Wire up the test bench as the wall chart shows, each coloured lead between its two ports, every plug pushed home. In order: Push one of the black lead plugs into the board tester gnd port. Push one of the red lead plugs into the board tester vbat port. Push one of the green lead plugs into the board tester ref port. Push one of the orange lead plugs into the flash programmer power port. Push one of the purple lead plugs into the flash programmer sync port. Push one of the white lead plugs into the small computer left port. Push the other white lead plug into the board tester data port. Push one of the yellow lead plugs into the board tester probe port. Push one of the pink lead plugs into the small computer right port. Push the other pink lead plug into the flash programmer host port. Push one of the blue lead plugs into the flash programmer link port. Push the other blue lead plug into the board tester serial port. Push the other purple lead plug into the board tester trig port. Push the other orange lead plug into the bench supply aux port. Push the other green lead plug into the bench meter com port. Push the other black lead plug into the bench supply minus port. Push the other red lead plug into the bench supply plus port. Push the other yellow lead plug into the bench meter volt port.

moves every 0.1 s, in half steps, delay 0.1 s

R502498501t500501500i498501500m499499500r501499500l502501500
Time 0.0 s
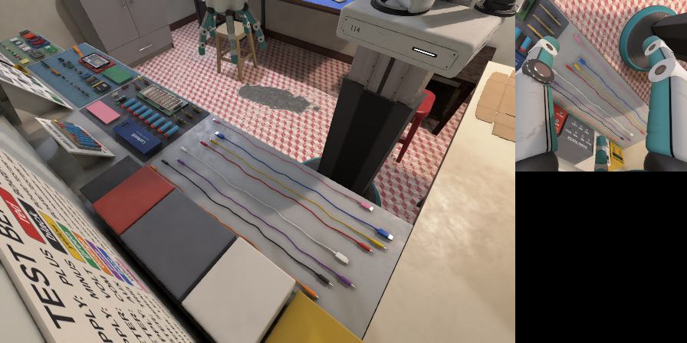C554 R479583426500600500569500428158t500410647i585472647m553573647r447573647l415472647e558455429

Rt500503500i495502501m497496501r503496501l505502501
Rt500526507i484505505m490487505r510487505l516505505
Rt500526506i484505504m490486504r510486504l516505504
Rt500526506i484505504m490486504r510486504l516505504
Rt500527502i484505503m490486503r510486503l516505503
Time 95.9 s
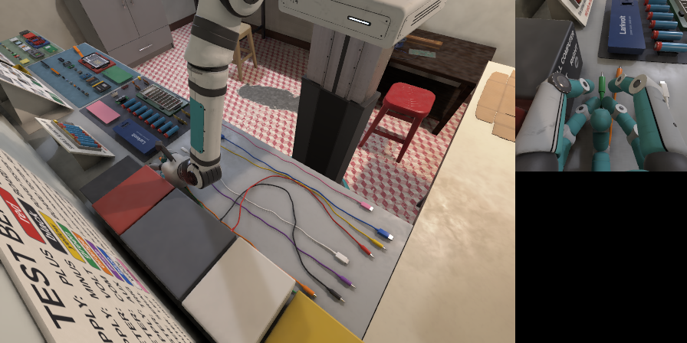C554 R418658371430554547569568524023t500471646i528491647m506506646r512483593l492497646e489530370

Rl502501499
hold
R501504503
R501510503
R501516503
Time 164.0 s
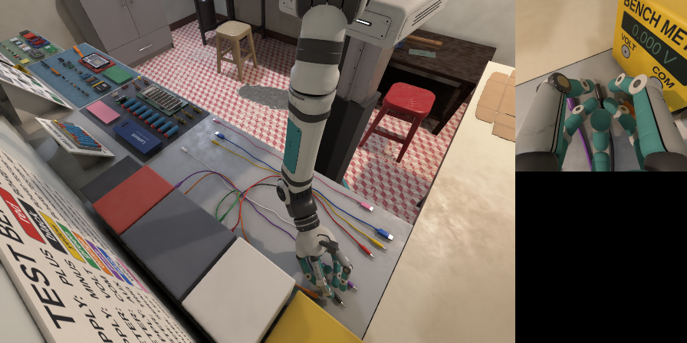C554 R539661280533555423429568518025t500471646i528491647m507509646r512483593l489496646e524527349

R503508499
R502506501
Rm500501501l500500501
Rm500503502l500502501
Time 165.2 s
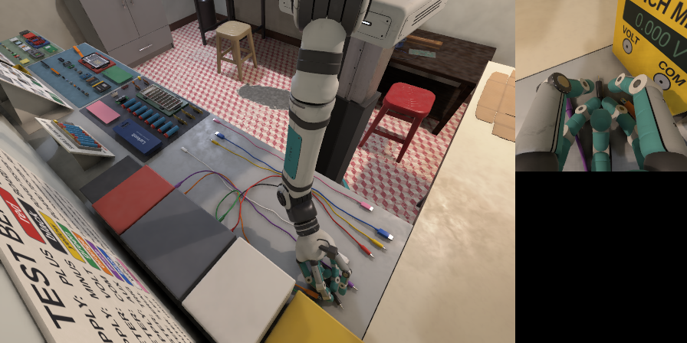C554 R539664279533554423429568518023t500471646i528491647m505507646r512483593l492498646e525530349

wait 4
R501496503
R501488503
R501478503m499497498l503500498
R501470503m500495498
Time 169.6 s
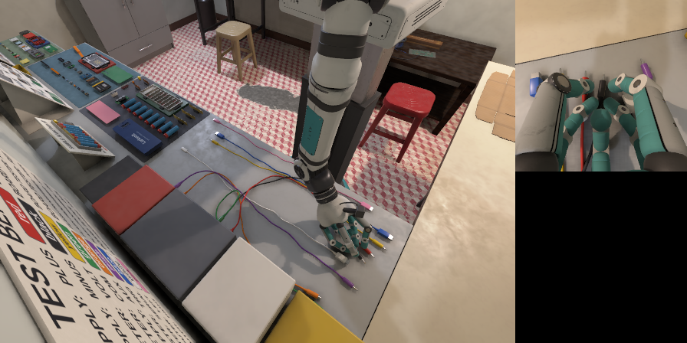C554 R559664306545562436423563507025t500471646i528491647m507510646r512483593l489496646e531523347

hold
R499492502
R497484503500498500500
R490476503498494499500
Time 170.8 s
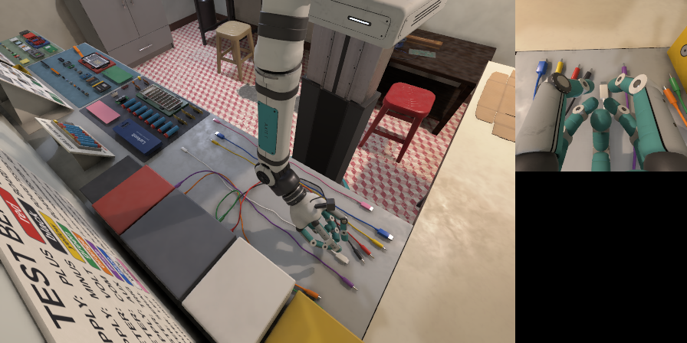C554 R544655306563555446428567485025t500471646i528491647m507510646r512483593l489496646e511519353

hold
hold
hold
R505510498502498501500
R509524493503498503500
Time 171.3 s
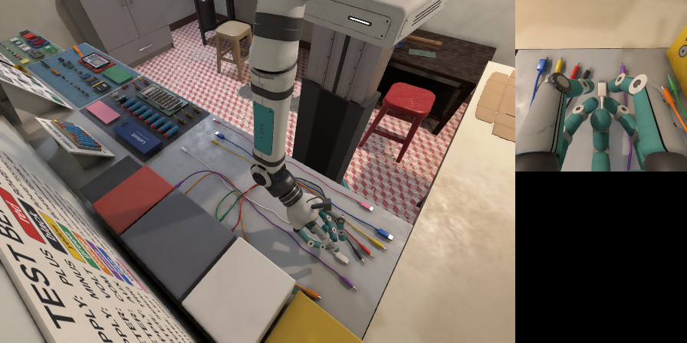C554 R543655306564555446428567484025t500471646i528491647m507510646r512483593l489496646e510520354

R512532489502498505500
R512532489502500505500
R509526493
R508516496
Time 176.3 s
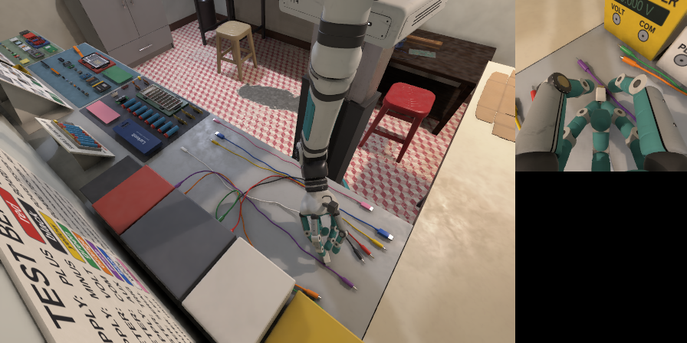C554 R539658303509560420436565541026t500471646i528491647m500513647r512483593l487504648e531519347

R492496504500538500500
R492498504500538500500
R493498502500538500500
R493498502502538501500
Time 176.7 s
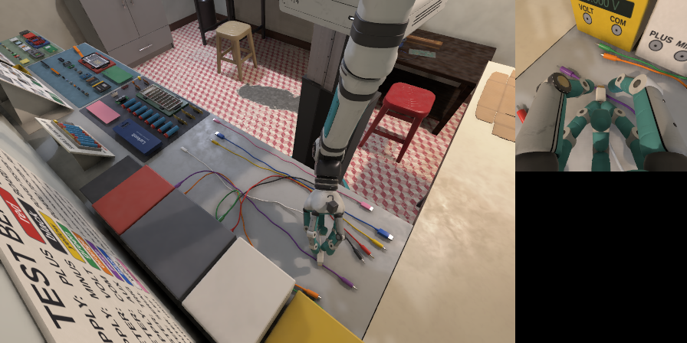C554 R536658304487560421450565558026t500471646i528491647m500513647r512483593l487504648e543518345

R493500502501536503500
R495504502499528502500
R497510501500520500500
R497516501
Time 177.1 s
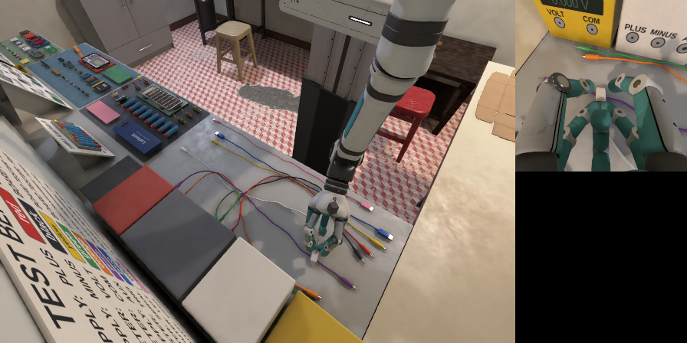C554 R534658304468561427466564568026t500471646i528491647m500513647r512483593l487504648e554518345

R499518502500504500500
R499514504l502503498
R501508503m497499498
Rm496500498
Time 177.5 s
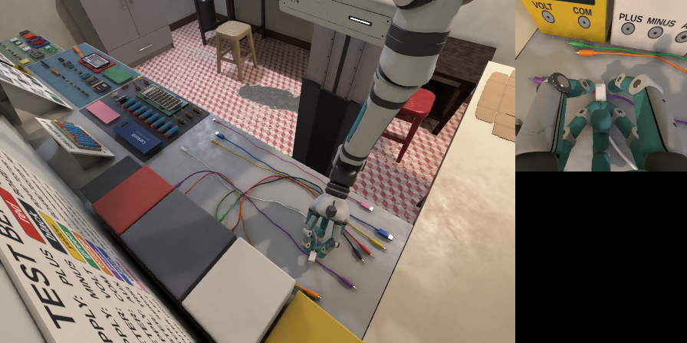C554 R534662304465561429469564570026t500471646i528491647m500513647r512483593l487504648e556522345

Rl501503499
R499500502m496500499
hold
Rm496501499l500503499
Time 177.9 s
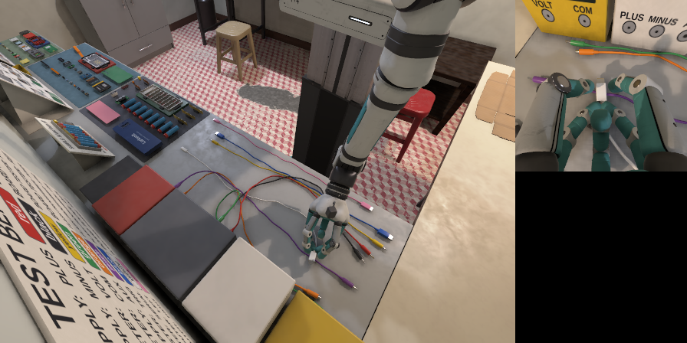C554 R534662304465561429469564570026t500471646i528491647m499513647r512483593l488505647e556522345

Rm502502500l497499500
Rm502503500
Rl496499500
Rm502504501l495499501
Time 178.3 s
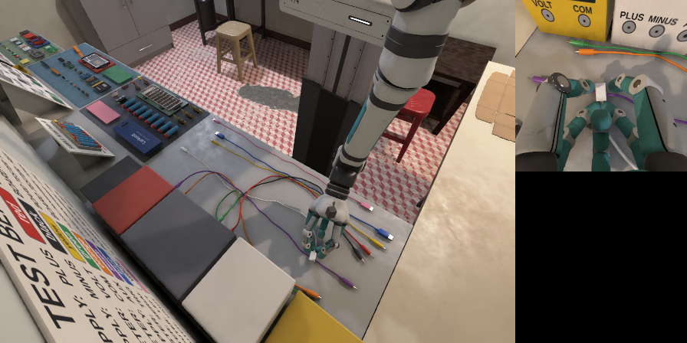C554 R534662304465561429469564570026t500471646i528491647m500513647r512483593l487504646e556522345

Rm501505501l495500502
Rm501505502l497501502
Rm499504501l500503500
Rm496501500l502504499
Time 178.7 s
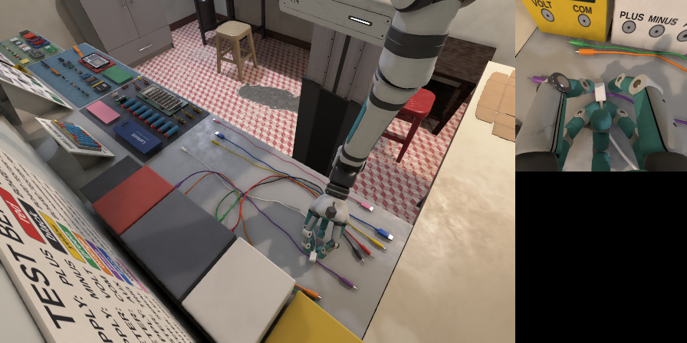C554 R534662304465561429469564570027t500471646i528491647m502515647r512483593l485503646e556522345

Rm494500499l502504499
Rl502504499
hold
hold
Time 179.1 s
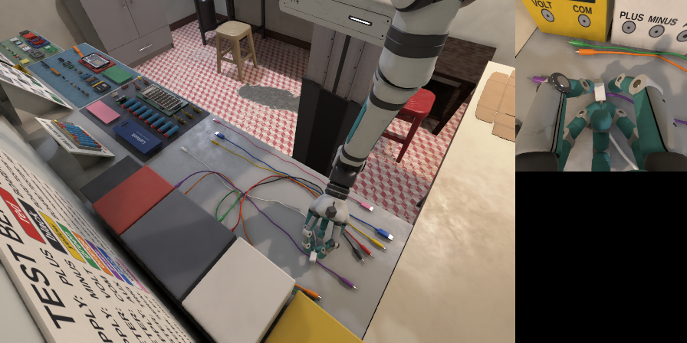C554 R534662304465561429469564570027t500471646i528491647m500514647r512483593l487505646e556522345

Rm502503500l497499500
hold
hold
Rm502503500l496499500
Rm501504500l496500500
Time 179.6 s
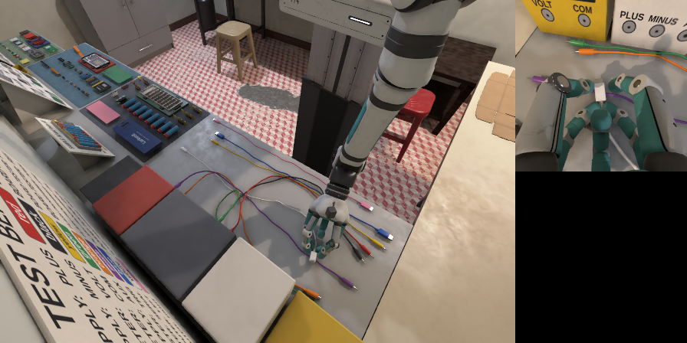C554 R534662304465561429469564570027t500471646i528491647m501515646r512483593l486504646e556522345

Rm501505500l495500500
hold
hold
hold
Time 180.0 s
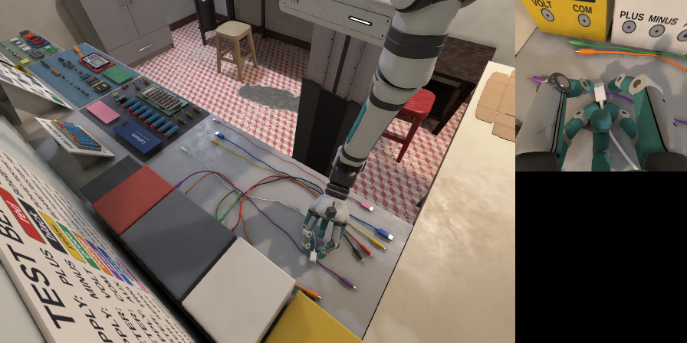C554 R534662304465561429469564570029t500471646i528491647m503517645r512483593l484503645e556522345

hold
R501496504
R502492507500496500500
R501492511497488501500
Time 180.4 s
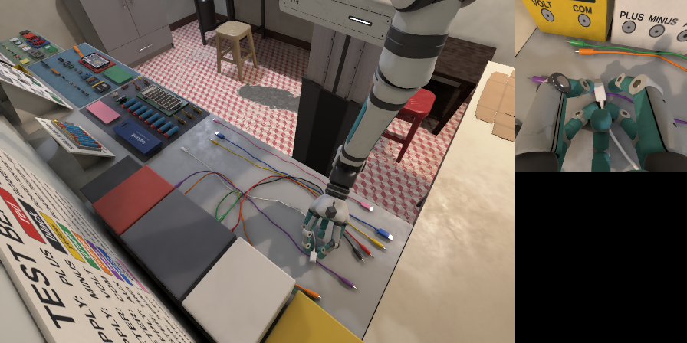C554 R534662304465561429469564570029t500471646i528491647m503518645r512483593l483503645e556522345

R498492512495480502500m501496500l502498500
R498494512493476502500m504495501l503495501
R497494509496478501500m504496501l502495501
R498496506497488501500m504497500l502494501
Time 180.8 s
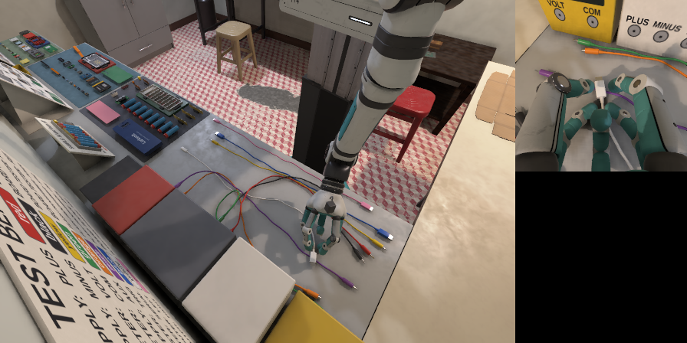C554 R534661306473559423460566564029t500471646i528491647m504517646r512483593l483502646e551523345

Rm503498500
hold
Rl500498500
R499500504498498499500m501500500l500499500
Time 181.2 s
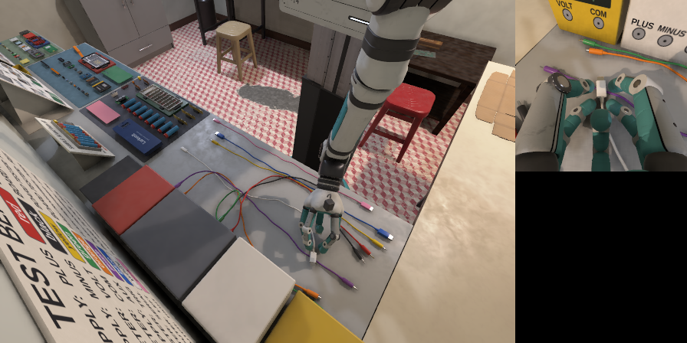C554 R534661306477558422456566561028t500471646i528491647m508513646r512483593l485496646e548523345

R497500503496496499500
R497500503496492501500
R496504501495490502500
R496510499496492501500
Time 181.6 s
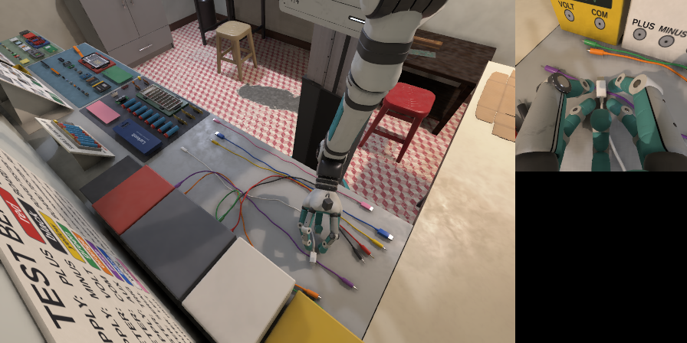C554 R534661306480556420454567558028t500471646i528491647m509513646r512483593l485495646e546525345

R497512497
R497510497
R499506497
R501502498
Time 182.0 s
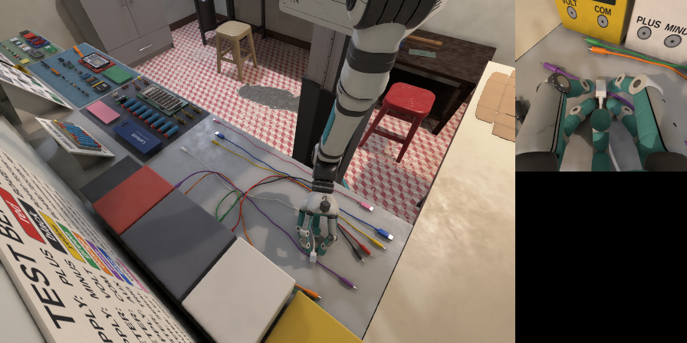C554 R533664305482555418452568556028t500471646i528491647m509513646r512483593l485495646e543528345

hold
R499500502m500501501l499500501
Rm499502501l498501501
Rm498502501l497501502
Rm495498499l503503499
Rl503504499
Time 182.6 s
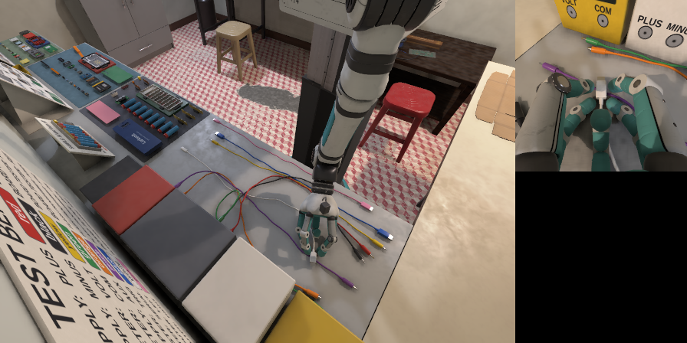C554 R533664305482555418452568556028t500471646i528491647m510512646r512483593l485494647e543528345

Rm496499500l503504499
Rm499501501l500502501
Rm501503502l498500502
Rm501504502l497499502
hold
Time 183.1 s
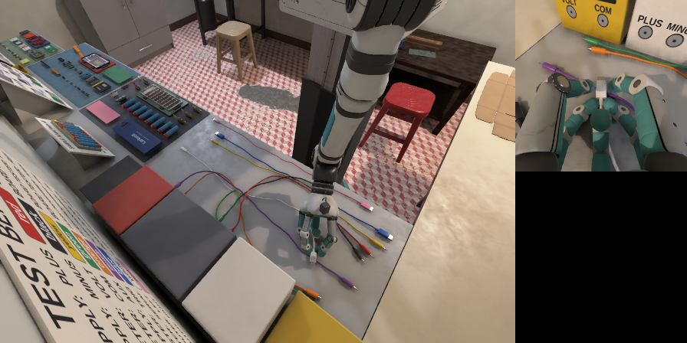C554 R533664305482555418452568556025t500471646i528491647m506509646r512483593l489496646e543529345

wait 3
R499494502
R499488502
R499480502m499502501
R499474502m499500500
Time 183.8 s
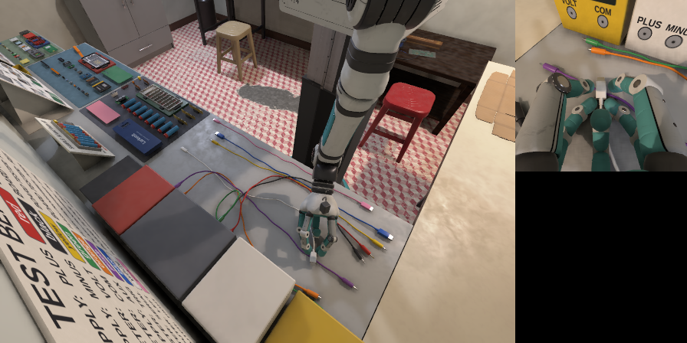C554 R533663305482555418452568556027t500471646i528491647m507512647r512483593l487496647e543528345

R501476503
R501484503
R499490502
hold
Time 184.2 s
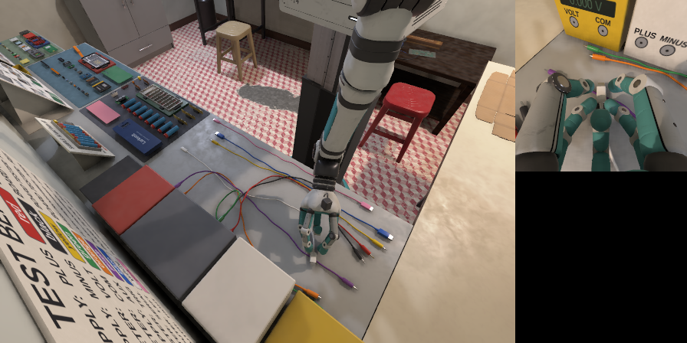C554 R533659304483555418452568556027t500471646i528491647m506512647r512483593l486496648e543523345

hold
hold
Rm502499499l500500499
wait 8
R501506504504498499500
R502514507511498499500
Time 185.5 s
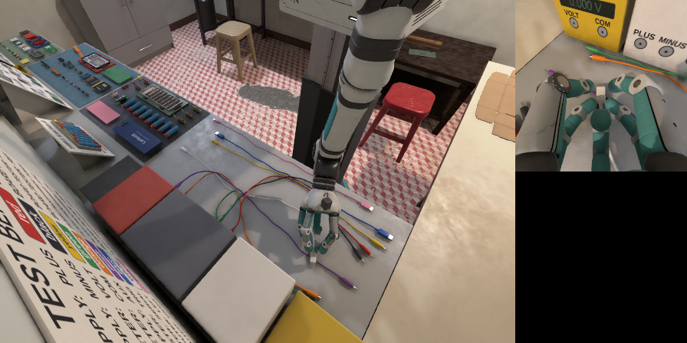C554 R533659305482555418452568556027t500471646i528491647m508511646r512483593l486496647e543523345

R502518505511498498500
R501516503509498499500
R500512500504500499500
R498506499
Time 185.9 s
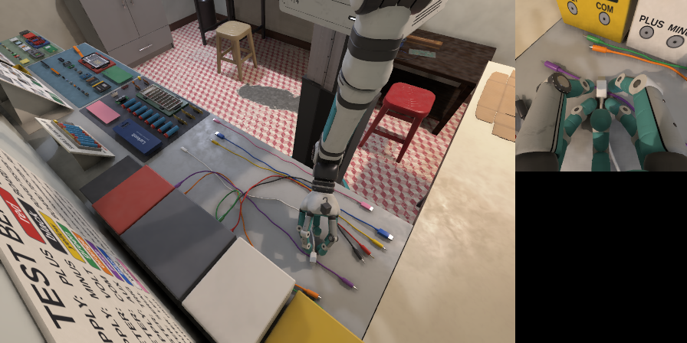C554 R533663305484561422452564560027t500471646i528491647m508511646r512483593l486496647e542523345

R499502502
R499500502
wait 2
Rm497497499l504502499
hold
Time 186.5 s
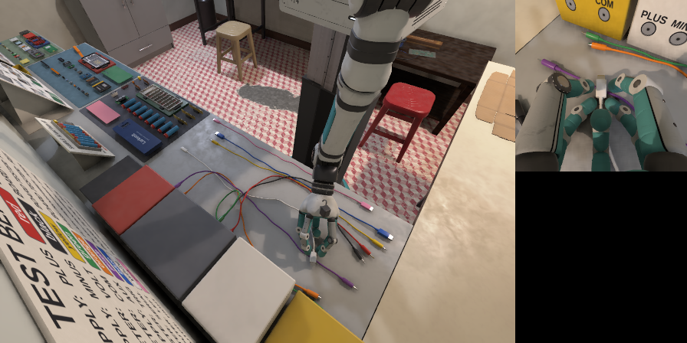C554 R533664305484561422452564560027t500471646i528491647m508511646r512483593l487495646e542524345

hold
Rm498497499l504502499
Rm498496499l504501499
hold
